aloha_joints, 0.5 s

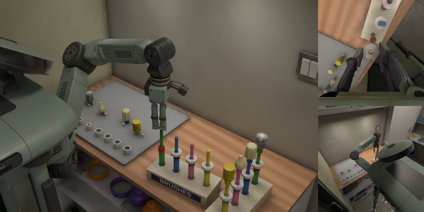R joints -37 120 56 110 49 106 -26, 521 -177 225, 1 1 -100, -88 -47 -1, 35. Torso joints 590. Base. Camera -240 -874 993, 60 56 -57, 67 -74 -2
[-0.654, 2.101, 0.980, 1.920, 0.848, 1.858, -0.455, 0.29, 0.590, 0.000, 0.000, 0.000]

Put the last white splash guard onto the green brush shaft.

[-0.632, 2.083, 0.976, 1.934, 0.854, 1.859, -0.487, 0.25, 0.592, 0.000, 0.000, 0.000]
